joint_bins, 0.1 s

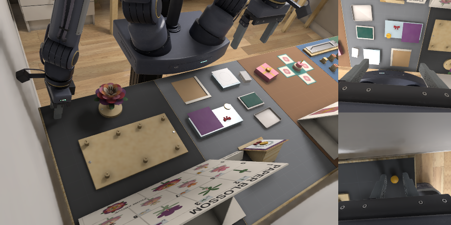R joints 41 20 -22 117 -25 18 52, 225 -550 26, 0 -21 -98, -100 -1 0, 34. L joints -44 24 -2 88 -14 82 46, 377 -5 308, 0 0 -100, 0 -100 0, 110. Torso joints 501. Base. Camera 753 -570 677, -47 43 -77, 47 86 20

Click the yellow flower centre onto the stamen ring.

128 128 128 128 128 128 128 0 128 128 128 128 128 128 128 255 128 128 128 128
